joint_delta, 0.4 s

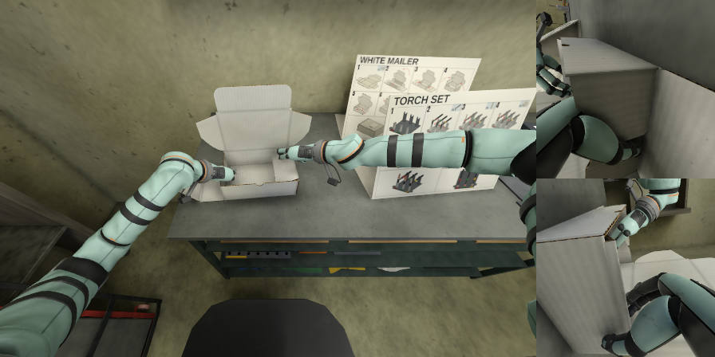R joints 90 60 -98 102 2 -4 50, 573 -69 69, 61 21 -76, 0 96 27, 35, tips 13 16 105, 18 63 105, 4 63 105. L joints 34 37 -24 111 67 -77 -34, 539 142 18, 64 13 -76, -9 99 9, 0, tips 11 -33 105, 17 -44 105, 3 -43 105. Torso joints 229. Base. Head 0 43. Camera 148 0 487, 63 0 -78, 0 -100 0

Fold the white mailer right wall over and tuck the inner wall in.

R554487440496511500501499t501500500i500499500m500500500 L492497501496487516482500t502484494i500507497m500504498 B500500500
